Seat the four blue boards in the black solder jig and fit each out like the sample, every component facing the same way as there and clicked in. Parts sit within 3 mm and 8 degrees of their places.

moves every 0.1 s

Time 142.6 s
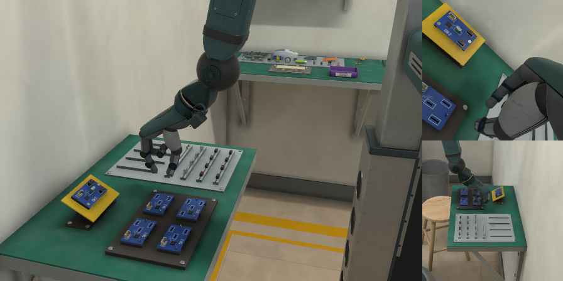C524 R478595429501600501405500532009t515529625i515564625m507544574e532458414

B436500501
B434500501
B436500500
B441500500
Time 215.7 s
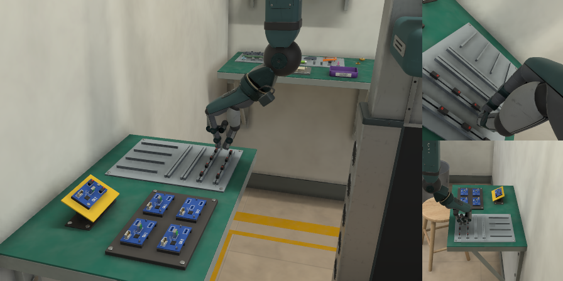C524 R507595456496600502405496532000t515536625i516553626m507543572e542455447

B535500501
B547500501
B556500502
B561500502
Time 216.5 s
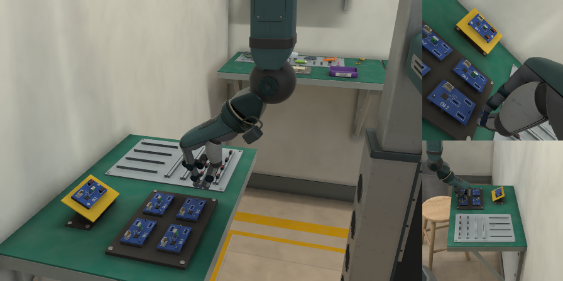C524 R496595414496600503405496532000t515536625i516553626m507543572e532455406

B529500501
B514500500
hold
hold
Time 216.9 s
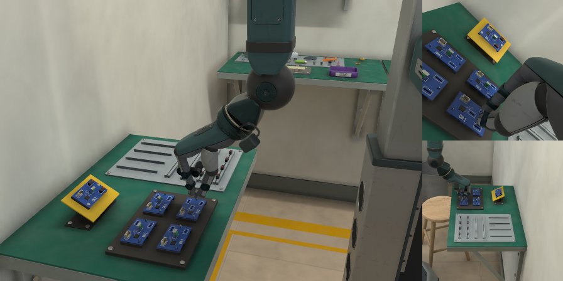C524 R495595407496600502405496532000t515536625i516553626m507543572e530455398

hold
hold
hold
hold
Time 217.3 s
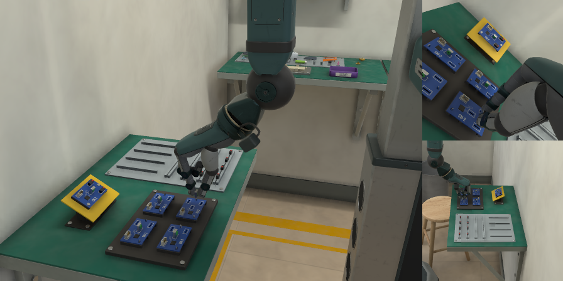C524 R494595407496600502405496532000t515536625i516553626m507543572e530455398

R496504499498502501500
R493508497497503501500
R494509497
R498508499499501500500
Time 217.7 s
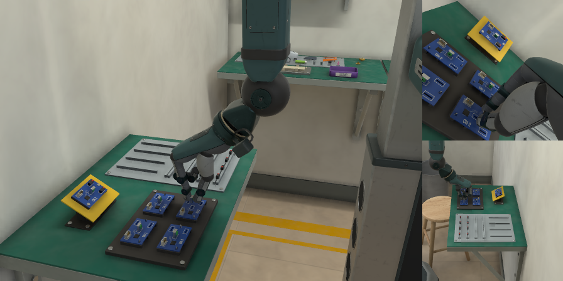C524 R492598406495600500406496534000t515536625i516553626m507543572e528458398

R500505500
R500502500
hold
hold
R501501499
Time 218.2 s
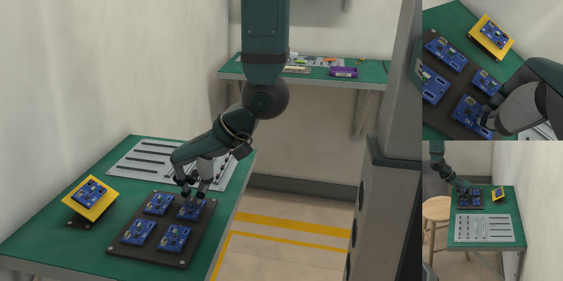C524 R492599406495600499406496535000t515536625i516553626m507543572e527459398

hold
R500502499
R500503500
hold
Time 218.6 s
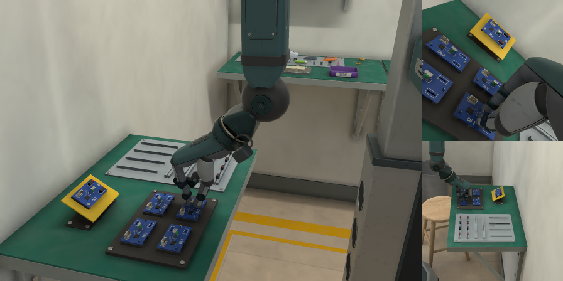C524 R493600406495600499406496535000t515536625i516553626m507543572e527460398

R500501500
hold
hold
Rt501502499
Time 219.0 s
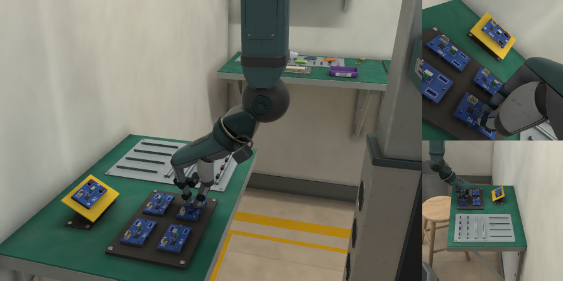C524 R493600406495600499406496535000t515535625i516553626m507543572e527460398

Rt501500500
Rt500498500i500503501
Rt500496500i499505501
Rt500494499i499511500m500500501
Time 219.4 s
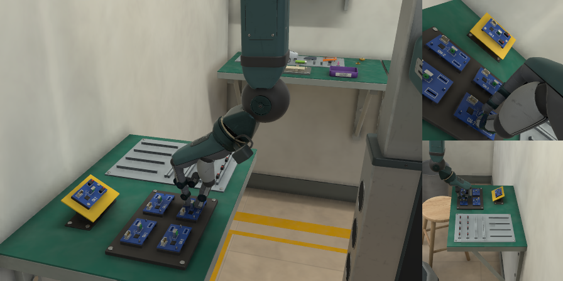C524 R493600406495600499406496535002t515532625i516554626m507543572e527460398

hold
Rt500499500i499505499m500500502
Rt500503500
Ri500499500
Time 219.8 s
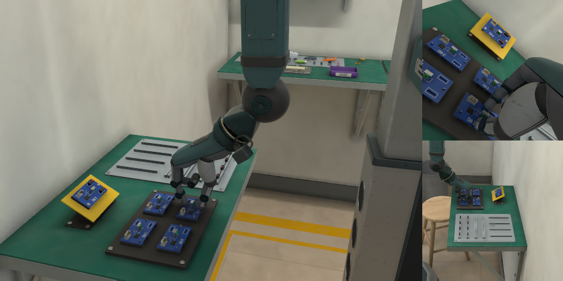C524 R493600406495600499406496535007t515531624i515561626m507543574e527460398

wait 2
Rt500501500
hold
R501499500
R501497500
R501495500
